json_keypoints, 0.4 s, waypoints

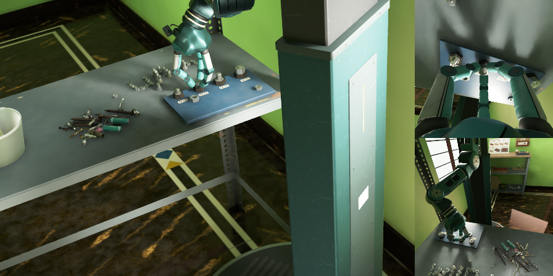R 363 -180 738, -2 0 -100, -64 -77 1, 15, tips 0 -16 151, 13 8 152, -14 8 151. Base. Camera -648 1034 1566, 54 -65 -54, -81 -57 -12
{"arm": {"points": [365.0, -180.6, 857.9, 374.5, -166.6, 737.8, 351.9, -193.5, 738.1], "thumb": [0.0, -16.5, 151.2], "index": [13.4, 7.7, 151.7], "middle": [-13.5, 7.8, 151.3]}, "base": [0.0, 0.0, 0.000]}

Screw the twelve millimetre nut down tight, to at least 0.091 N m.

{"arm": {"points": [363.2, -180.4, 858.6, 379.7, -171.5, 738.6, 346.5, -188.3, 738.6], "thumb": [0.0, -17.5, 151.2], "index": [14.4, 7.7, 151.7], "middle": [-14.6, 7.8, 151.4]}, "base": [0.1, 0.0, 0.000]}
